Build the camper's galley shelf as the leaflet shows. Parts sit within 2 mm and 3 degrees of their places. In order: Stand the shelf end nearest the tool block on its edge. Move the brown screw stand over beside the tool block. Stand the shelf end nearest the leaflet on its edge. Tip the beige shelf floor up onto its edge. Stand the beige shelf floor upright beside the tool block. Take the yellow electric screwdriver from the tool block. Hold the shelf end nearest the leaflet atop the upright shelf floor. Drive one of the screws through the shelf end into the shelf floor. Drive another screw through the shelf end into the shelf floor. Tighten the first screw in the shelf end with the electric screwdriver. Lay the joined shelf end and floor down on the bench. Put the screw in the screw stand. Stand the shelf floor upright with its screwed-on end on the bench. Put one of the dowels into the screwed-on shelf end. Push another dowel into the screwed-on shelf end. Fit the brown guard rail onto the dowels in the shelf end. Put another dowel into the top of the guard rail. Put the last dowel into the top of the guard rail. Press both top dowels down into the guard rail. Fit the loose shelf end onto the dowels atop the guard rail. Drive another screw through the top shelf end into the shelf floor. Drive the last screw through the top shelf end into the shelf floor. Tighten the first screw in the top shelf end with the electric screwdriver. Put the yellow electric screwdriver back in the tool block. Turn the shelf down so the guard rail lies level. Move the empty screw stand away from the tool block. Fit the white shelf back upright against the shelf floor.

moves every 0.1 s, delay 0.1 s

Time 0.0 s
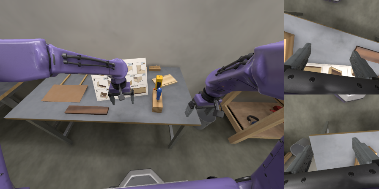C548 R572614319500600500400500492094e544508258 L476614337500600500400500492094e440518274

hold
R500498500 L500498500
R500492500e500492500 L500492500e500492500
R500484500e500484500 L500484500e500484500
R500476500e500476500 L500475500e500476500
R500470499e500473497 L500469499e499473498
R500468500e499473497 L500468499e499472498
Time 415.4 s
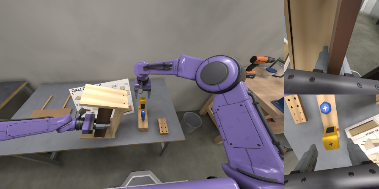C548 R504631361500600499400500496070e554542303 L456637315591540515518497402019e378555258

L482495499497501522500
L484503498497501522500
L488512498498500522500
L492519497498500522500
L494522496499500522500
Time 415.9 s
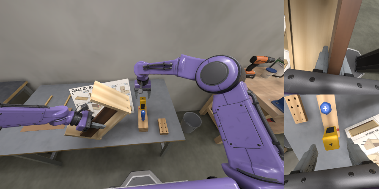C548 R503631361500600499400500496070e553542303 L449638315571569511519496402019e389535260

L496523494499500522500
L495521495499500522500
L495521495499500522500
L493520497498500522500
L493520500499501522500
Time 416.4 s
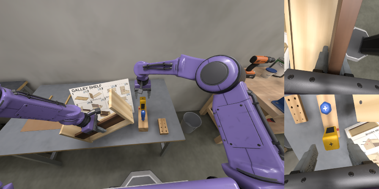C548 R503631361500600499400500496070e553542303 L447650313543590506520497402019e408526271

L493522503498501522500
L494524506498501523500
L497529510498502523500
L500531513499502521500
L502523510500502514500
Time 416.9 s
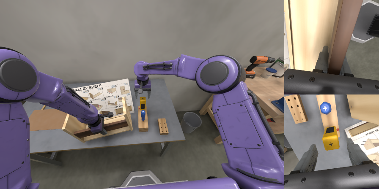C548 R503631361500600499400500496070e553542303 L444663315509600499520497402019e439528284

L502510506
hold
hold
hold
L501496500502500501500
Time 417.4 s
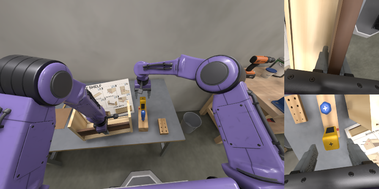C548 R504631361500600499400500496070e554542303 L444668317501600498519498402019e452534289

L501496500503500501500
L501501500
L501509500504501500500
L501515499504501500500
L501516500504500500500
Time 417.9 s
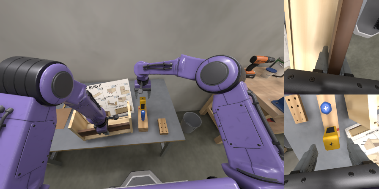C548 R503631361500600499400500496070e553542303 L444670317501600500518500402019e451535289

L501513500
L501509500503500500500
L501505500
hold
hold
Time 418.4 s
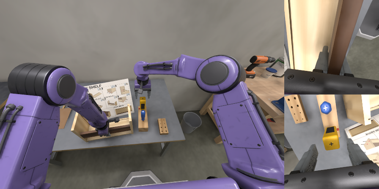C548 R503631361500600499400500496070e553542303 L445677317501600502518502402019e448541293

hold
hold
L500501501500500500521
hold
hold
L500500499
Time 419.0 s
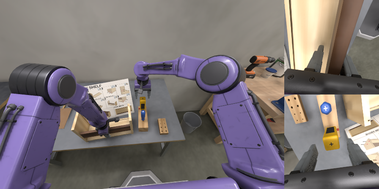C548 R503631361500600499400500496070e553542303 L445677317502600501518501402040e448541293

L500499499
L500494499
L500488499
L500481499
L500475500
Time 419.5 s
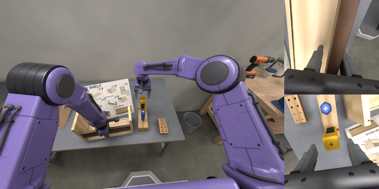C548 R503631361500600499400500496070e553542303 L445675317501600502518502402040e448540292

L499468500
L499462500
L499458499
L499459499
L500471499
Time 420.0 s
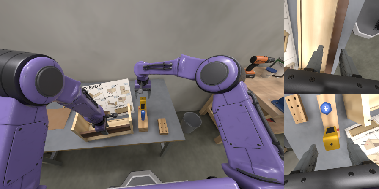C548 R503631361500600499400500496070e553542303 L444661317501600502518502402040e450529284

hold
hold
hold
hold
hold
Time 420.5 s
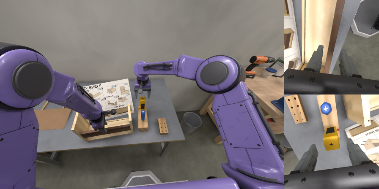C548 R503631361500600499400500496070e553542303 L444654317501600502518502402040e452524279

R515491489502499507503
R529485478504497513506
R542488470505493515500
R546500467504489513500e571483480
R543519469499487508500
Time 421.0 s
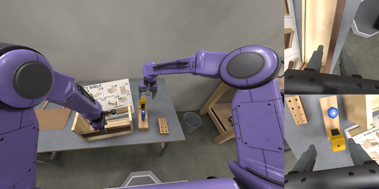C548 R511627356489599503401489493076e568534299 L444654317502600502518502402040e452524279

R538535473494487503505
R533546477489493497500
R532551480488500493500
R529554482491507491500
R528555484498510491500e489514512
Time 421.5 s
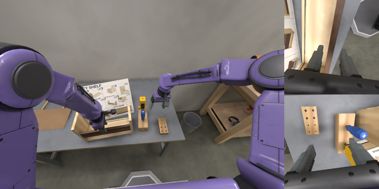C548 R528641344485599493403484481081e583538298 L444654317501600502518502402040e452524279

R525557486504511491500e484511511
R523557488508509492500e478510511
R521557487507506493500e472513512
R519553485505502495500
R513537488503500497500
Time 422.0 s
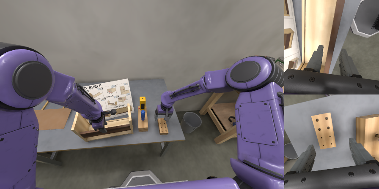C548 R539666339497600497400496494081e575544304 L444654317501600502518502402040e452524279

R507518494
hold
hold
hold
hold
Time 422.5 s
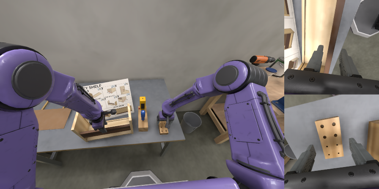C548 R542675336499600500400499494081e570547306 L444654317501600502518502402040e452524279

hold
hold
R500500501
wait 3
R500513500500501499500
R500525500
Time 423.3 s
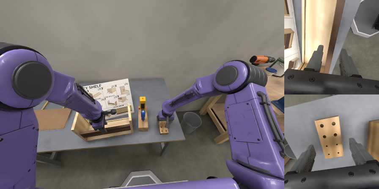C548 R542675336499600500400499494081e570547306 L444654317501600502518502402040e452524279

R501533500
R501531500
R501524500
R500517499
R500509500
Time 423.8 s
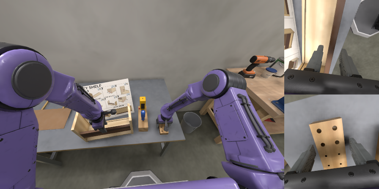C548 R542688336500600500400500495081e566556309 L444654317501600502518502402040e452524279

hold
R500501500
hold
R500500500500500500460
R500500500500500500460
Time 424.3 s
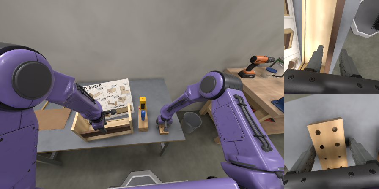C548 R542689336500600500400500495076e565558310 L444654317501600502518502402040e452524279

R500500500500500500460
R500500500500500500490
R500500500500500500490
R500500500500500500490
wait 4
R500490500 L500478500
R500481500 L500456500
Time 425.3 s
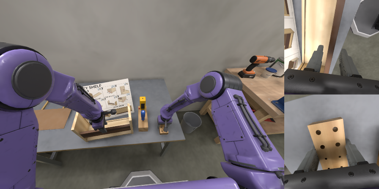C548 R542689336500600500400500495060e565558310 L444654317501600502518502402040e452524279

R500472499e510478493 L500438500e505467455
R504471499500499500500 L500438498e500470455
R522476506500492500500 L500456498e498480468
R542484514500484500500 Le499491484
R559490519500479500500 L500495501
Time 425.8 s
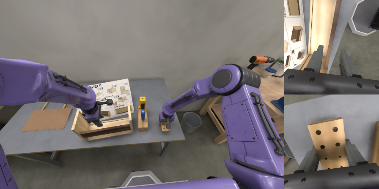C548 R546679338500600500401500490060e570551308 L444632317501600503518502402040e454513264

R565492520500477500500
R566492519500477500500
R565491519500476500500e555513479
R565491519500476499500e551517478
R565491519500476499500
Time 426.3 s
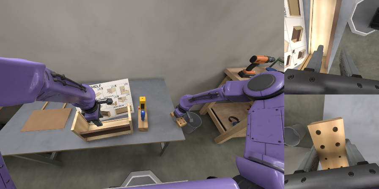C548 R573675346500600500410499457060e595553301 L444631317501600502518502402040e453512263

R565492519500477499500
R565492519500477500500
R565492520501477500500
R565491519501476500500
R565491519501476500500
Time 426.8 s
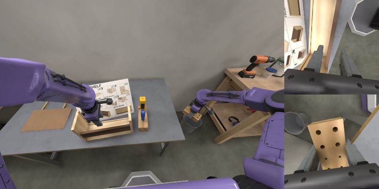C548 R602672354500600500430500428060e612561292 L444631317501600502518502402040e453512262

R561491518500477499500
R543494513500484499500
R522497507
hold
hold
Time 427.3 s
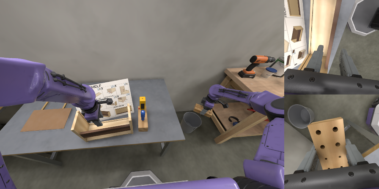C548 R621670360500600500450500413060e615568290 L444631317501600502518502402040e453512262

hold
B501500501
B505500507
B514500519
R498499501 B525501534
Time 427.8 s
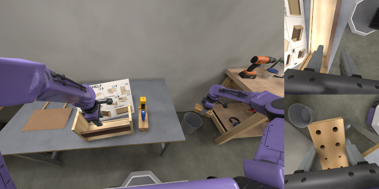C548 R621669360500600500450500413060e616568290 L444631317501600502518502402040e453512263

R497500504 L497502503 B534501547
R496501505 B542502557
B549503566
R498499501 L498500500 B554504573
B557504575
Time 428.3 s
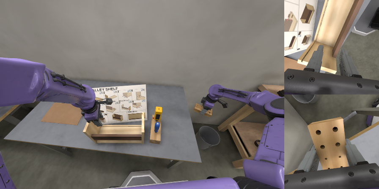C548 R621670360500600500450500413060e617568284 L444631317501600502518502402040e454512261

B557504575
B556504574
B552504571
R499498499 B547503563
B540502553
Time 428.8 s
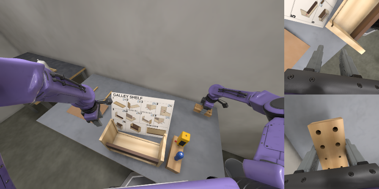C548 R621670360500600500450500413060e617568284 L444631316501600502518501402040e454512260

B532502542
R501498497 B523501531
B513501516
R503498496 L502498498
hold
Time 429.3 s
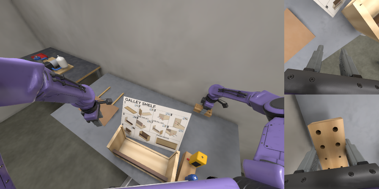C548 R621670359501600499450500413060e616568289 L444631316502600502518501402040e453512261

hold
L500500499
hold
L499501501500500500500
hold
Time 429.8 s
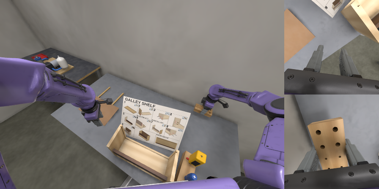C548 R621669360500600500450500413060e616568290 L444631317501600502518502402040e453512262

hold
hold
hold
hold
R500521501
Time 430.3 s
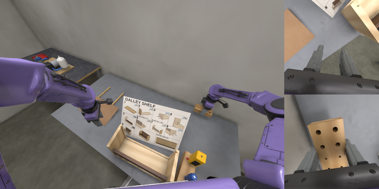C548 R621669360500600500450500413060e615568290 L444631317501600502518502402040e453512262

R500539501
R500538500
R500521501
hold
hold
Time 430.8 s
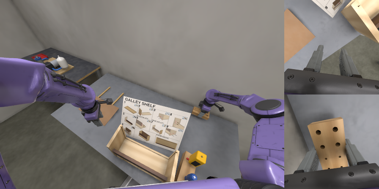C548 R621681360500600500450500413060e612575293 L444631317501600502518502402040e453512262

R499499499
R499501500
R500509500
R500516500500499500500
R500520499
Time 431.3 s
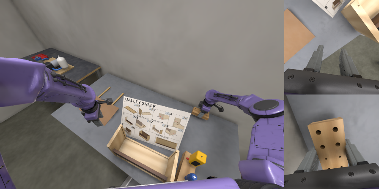C548 R621682360500600500450500413060e612576294 L444631317501600502518502402040e453512262

R499518500
R499514499
R500510500
R500506500
hold
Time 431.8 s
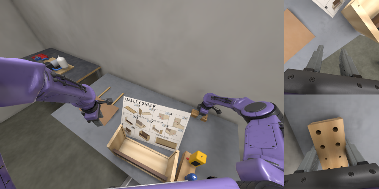C548 R622689360500600500451500413060e610581296 L444631317501600502518502402040e453512262

hold
hold
R500501499500500500523
hold
hold
hold
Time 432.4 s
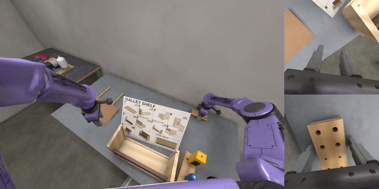C548 R621690360501600500451500413083e610582296 L444631317501600502518502402040e453512262

R500498500
R500491500
R500480500
R500466500
R500457500
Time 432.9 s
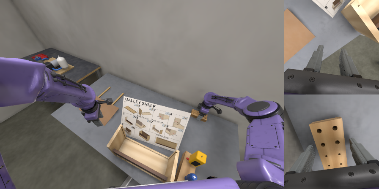C548 R621686360501600500451500413083e610580295 L444631317501600502518502402040e453512262

R499466500
R500481499499500500500
R500495499
hold
hold
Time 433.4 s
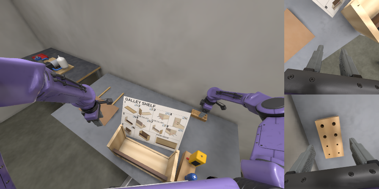C548 R622675360501600500451500413083e614571293 L444631317501600502518502402040e453512262

R492485487497502507503e513494486 L482509503500493500508
R484470474495503513504 L464517506500485500516
R478458464493504518500 L450524508500480500500
R475456461492504520500 L446526509500478500508
R475456460491504521500 L445527509500478500500
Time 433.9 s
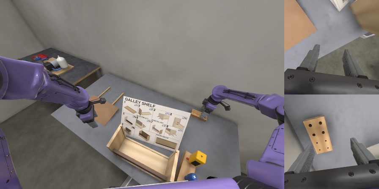C548 R616666352486599495449488415087e619567285 L433636319501600502534502406064e449514268

R476456460491504521504 L445526510499478500508
R476455460492504521500 L446526510499478501500
R476454460494503521500 L446526510500478501508
R477454461498502516500 L446526509500477501500
R478456462502500509503e520556436 L445526509500477501509
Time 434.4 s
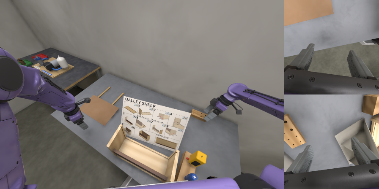C548 R606646335457589487451465420091e631566266 L410648323501600501562500422080e437524280

R479458463506498498500e510568441 L445526509500478501500
R483459464507497489500e501560454 L446526510500478501505
R487459464507497482500 L446527510500478500500
R488458464506497479500 L445527510500478500500
R488458463505497478500 L445527509500478500500
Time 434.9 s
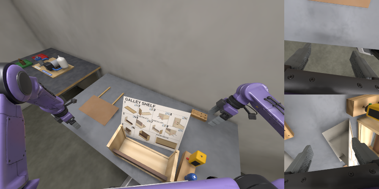C548 R598629319465594494451476416094e635590243 L386659327501600500585500447094e424537289

R487458463504497478500 L445526510500478501500
R488459463503497478500 L446526510500478501500
R488461465503497479500 L446526510500478501500
R491472476502498485500 L446526510500478501500
L448525509500479501500
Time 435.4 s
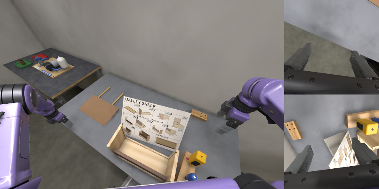C548 R593611304497600500450499413094e635589237 L363671332500600499597499477094e411556293

L464517506501485501500
L482508504
L496501502501497500500
hold
R501500499
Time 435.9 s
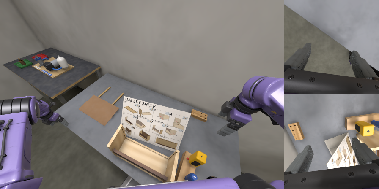C548 R593609302501600500451501413094e636586238 L352676333500600500600500493094e404570292

hold
hold
hold
L500500501
hold
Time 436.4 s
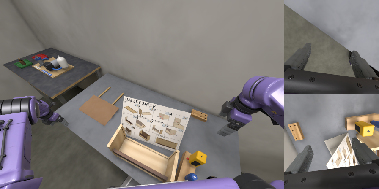C548 R593609302501600500451501413094e636586238 L352676333500600500600500493094e404570292

L500500501
hold
hold
B501500496
B504500485
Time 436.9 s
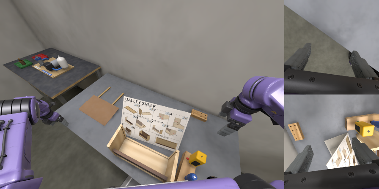C548 R593609302501600500451501413094e636586238 L352676334500600500600500493094e404570292

B507500469
R501501500 L502500502 B511500451
L503500503 B514499437
R502501500 B516499427
R502500500 L502500502 B517499421
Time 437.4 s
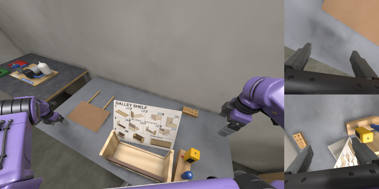C548 R593609302501600500451501413094e636586240 L352676334500600500600500493094e402570289

B518498420
B517498423
B515499431
B513499444
L499499498 B510499459
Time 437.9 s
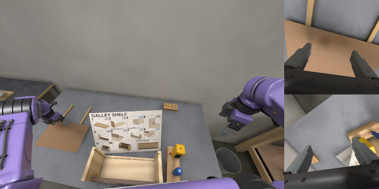C548 R593609302501600500451500413094e635587239 L352676334500600500600500493094e402571289

B505499476
R498499500 L498500498
L497500497
hold
hold
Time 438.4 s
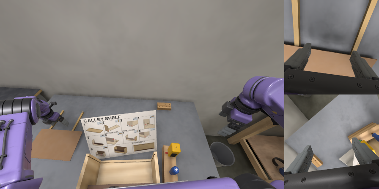C548 R593609302501600500451501413094e636586238 L352676334500600500600500493094e404571293

hold
hold
hold
hold
hold
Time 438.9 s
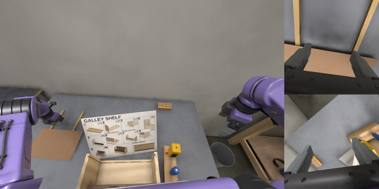C548 R593609302501600500451501413094e636586238 L352676334500600500600500493094e403571292

hold
hold
L501512499 B500500500
L501524499
L501534498
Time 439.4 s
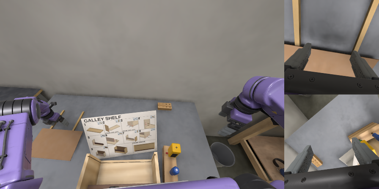C548 R593609302501600500451501413094e636586238 L352678334500600500600500493094e403571292

L501535499
L501529499
L501521499
L500512499
hold
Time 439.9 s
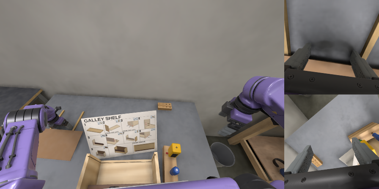C548 R593609302501600500451501413094e636586238 L352691333500600500600500493094e402583291

L500501500
hold
L500501500500501500500
hold
hold
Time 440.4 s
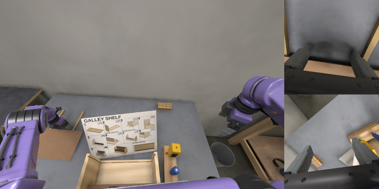C548 R593609302501600500451501413094e636586238 L352691333500600500600500493094e402584291

hold
L500501496
L500500490500499500500
L499500479
L498500470500497500500
L497500464500497500500
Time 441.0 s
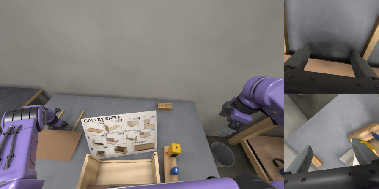C548 R593609302501600500451500413094e636586238 L352691329500600500600500493094e402581291

L497500462500496500500
L497501461499497500500
L498501462499497500500
L498501462500496500500
L498501461500496500500
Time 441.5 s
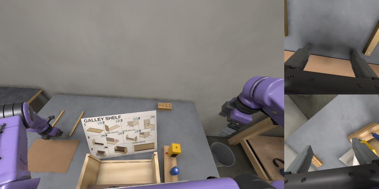C548 R593609302501600500451500413094e636586238 L351691313500600500600500498094e399572289

L498501461500496500500
L497501461499497500500
L497501462499497500500
L498501462499497500500
L498500461500497500500
